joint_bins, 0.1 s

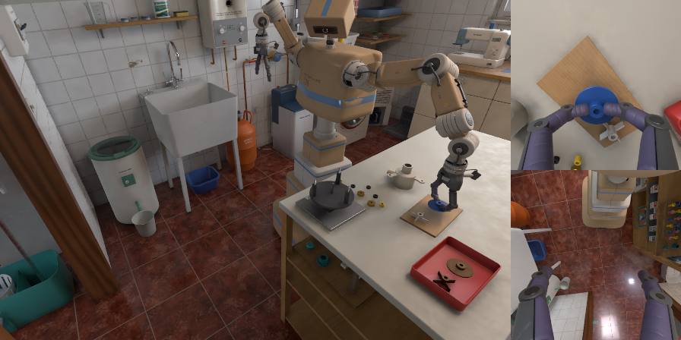R joints 148 0 -109 82 -84 58 75, 336 -83 335, 0 0 -100, 0 100 0, 126, tips 0 -74 146, 0 74 147. L joints 25 113 -81 72 -40 36 -45, 57 753 41, 0 0 -100, 38 93 0, 16, tips 0 18 129, 0 -15 130. Torso joints 465. Base. Camera 898 1208 702, -30 -78 -55, -92 39 -5

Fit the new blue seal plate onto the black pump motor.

128 128 128 128 128 128 128 255 128 128 128 128 128 128 124 133 135 132 125 130 125 2 128 128 128 128 128 128 128 128 128 128
